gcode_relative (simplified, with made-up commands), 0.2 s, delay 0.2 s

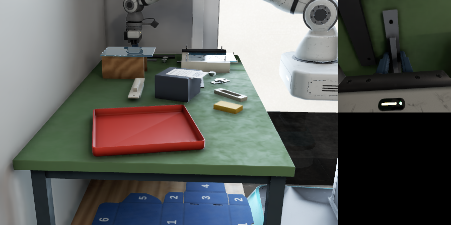R 754 -210 12, -1 0 -100, -6 100 0, 25. Base. Camera 428 1509 402, 10 -93 -34, -99 -11 0

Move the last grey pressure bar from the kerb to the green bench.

G91 G1 X0.4 Y0.0 Z0.0 A0.0 B0.0 C0.0 S39.9
